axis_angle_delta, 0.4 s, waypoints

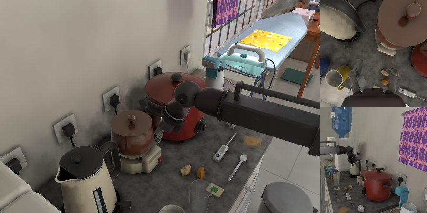R 205 -928 191, 22 -41 -89, -91 -41 -4, 50. Camera 705 -536 779, -65 -48 -59, -60 80 0

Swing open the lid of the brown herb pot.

position: -3.1 -7.3 3.4; rotation: -0.60 -0.28 0.75 25.8
